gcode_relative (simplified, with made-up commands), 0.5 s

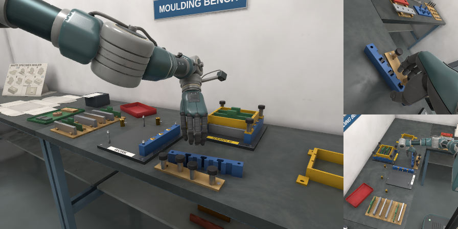R 476 -463 91, 0 -1 -100, -83 -56 1, 46, tips 15 16 125, 21 76 126, 4 77 125, -13 77 122, -28 78 109. Base. Camera -46 -713 347, 79 53 -30, 54 -84 -3

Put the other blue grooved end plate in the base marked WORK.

G91 G1 X-13.3 Y-25.4 Z-26.3 A0.4 B-0.2 C-8.5 S43.5
M100 (thumb) 0.1 2.6 0.1
M100 (index) 0.0 -1.1 0.0
M100 (middle) 0.8 -1.9 0.0
